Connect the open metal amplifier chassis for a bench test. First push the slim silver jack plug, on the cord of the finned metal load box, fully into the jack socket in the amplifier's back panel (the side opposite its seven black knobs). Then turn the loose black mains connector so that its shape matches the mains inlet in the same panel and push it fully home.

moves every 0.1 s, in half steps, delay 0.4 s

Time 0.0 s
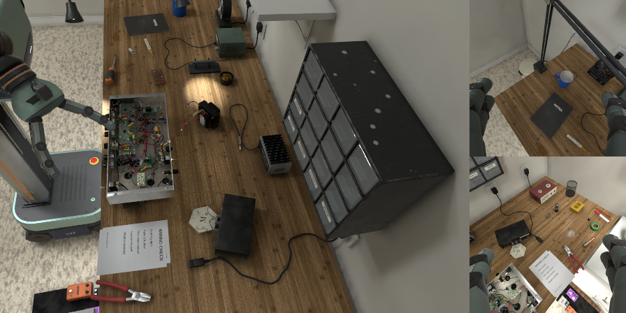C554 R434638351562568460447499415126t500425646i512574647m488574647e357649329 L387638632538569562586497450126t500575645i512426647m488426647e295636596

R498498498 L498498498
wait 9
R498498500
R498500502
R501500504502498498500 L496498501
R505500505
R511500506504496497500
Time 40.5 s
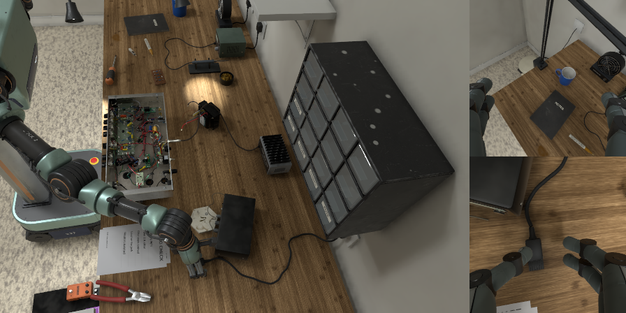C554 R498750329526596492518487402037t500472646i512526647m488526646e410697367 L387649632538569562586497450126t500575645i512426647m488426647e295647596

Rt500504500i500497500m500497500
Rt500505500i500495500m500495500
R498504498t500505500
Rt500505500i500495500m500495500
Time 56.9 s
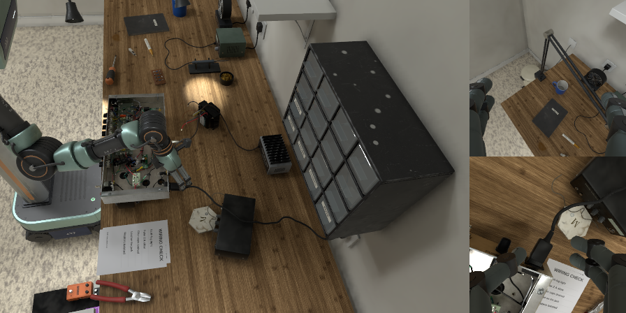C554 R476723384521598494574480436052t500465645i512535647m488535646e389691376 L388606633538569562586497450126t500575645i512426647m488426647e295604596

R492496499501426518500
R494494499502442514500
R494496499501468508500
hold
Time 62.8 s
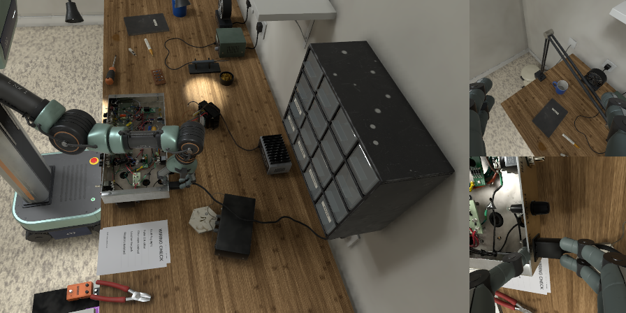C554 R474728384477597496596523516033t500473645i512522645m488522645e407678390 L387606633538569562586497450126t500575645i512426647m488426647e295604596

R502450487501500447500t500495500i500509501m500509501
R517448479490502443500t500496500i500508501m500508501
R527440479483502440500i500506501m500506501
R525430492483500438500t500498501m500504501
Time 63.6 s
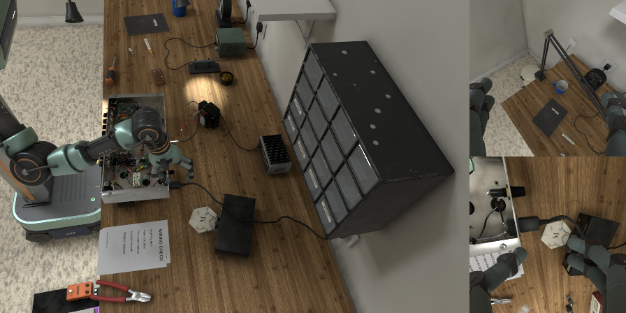C554 R478711380538592492591463517050t500466645i512533646m488532646e383688366 L387606632538569562586497450126t500575645i512426647m488426647e295604596

hold
R500500498500500500500
hold
hold
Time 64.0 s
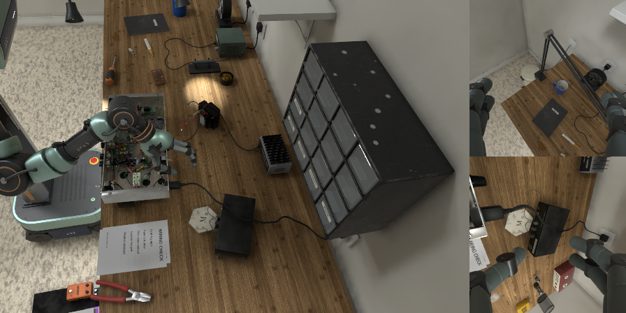C554 R480699383563577489577440524053t500464646i512534647m488534646e377687360 L387606632538569562586497450126t500575645i512426647m488426647e295604596

hold
R498498498
hold
hold
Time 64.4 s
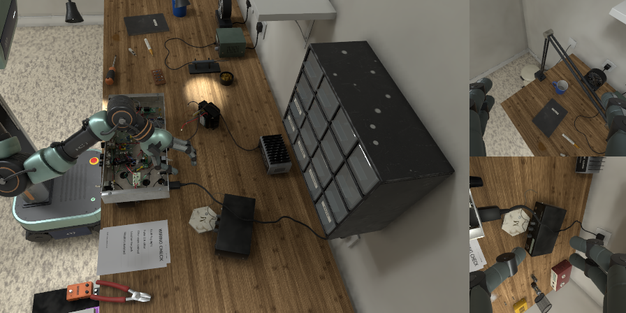C554 R481699383563576489577440524053t500464646i512534647m488534646e377687360 L388606632538569562586497450126t500575645i512426647m488426647e295604596

hold
hold
hold
hold
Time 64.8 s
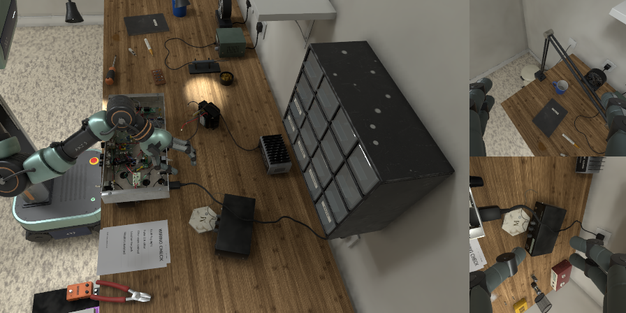C554 R481699383563577489577440524053t500464646i512534647m488534646e377687360 L387606632538569562586497450126t500575645i512426647m488426647e295604596

hold
hold
hold
hold
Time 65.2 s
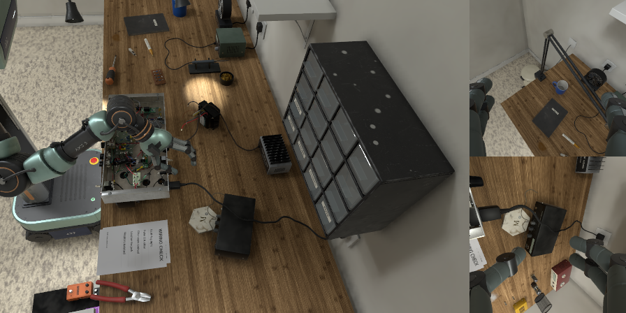C554 R481699383563577489577440524053t500464646i512534647m488534646e377687360 L387606632538569562586497450126t500575645i512426647m488426647e295604596

done
